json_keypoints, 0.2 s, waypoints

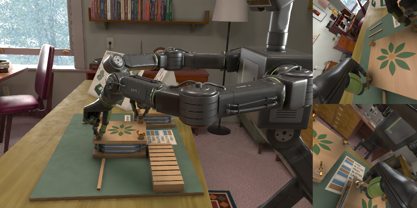R 490 -83 122, 0 9 -100, -100 7 0, 7, tips 15 31 125, 15 62 125, 6 44 75, -10 40 66, -21 39 59. L 632 73 104, 15 12 -98, -65 76 0, 7, tips 15 -31 125, 15 -63 125, 7 -43 74, -9 -40 66, -21 -39 60. Base. Camera 447 991 508, -2 -95 -31, -100 1 2
{"right": {"points": [489.6, -94.6, 241.2, 503.4, -84.4, 121.7, 476.5, -82.5, 121.8], "thumb": [15.0, 31.2, 124.6], "index": [15.3, 62.5, 125.3], "middle": [6.3, 43.9, 74.6], "ring": [-9.7, 40.1, 66.3], "little": [-20.8, 38.9, 59.5]}, "left": {"points": [614.0, 58.4, 221.5, 622.7, 83.7, 103.7, 640.4, 62.8, 103.7], "thumb": [14.8, -30.7, 124.6], "index": [15.4, -63.0, 125.1], "middle": [6.7, -43.2, 74.2], "ring": [-9.5, -40.0, 65.9], "little": [-21.5, -39.1, 59.5]}, "base": [0.0, 0.0, 0.000]}

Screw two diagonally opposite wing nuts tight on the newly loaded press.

{"right": {"points": [487.9, -94.5, 230.1, 502.5, -84.0, 110.8, 476.0, -81.9, 110.7], "thumb": [14.8, 31.0, 124.6], "index": [14.6, 62.8, 125.1], "middle": [6.3, 43.8, 74.6], "ring": [-9.7, 40.1, 66.8], "little": [-20.6, 38.9, 59.5]}, "left": {"points": [614.5, 58.8, 221.3, 623.6, 83.4, 103.5, 640.2, 63.8, 103.5], "thumb": [13.6, -32.3, 123.7], "index": [15.3, -63.1, 125.0], "middle": [6.6, -42.9, 73.7], "ring": [-9.5, -40.0, 65.1], "little": [-20.5, -39.1, 59.1]}}
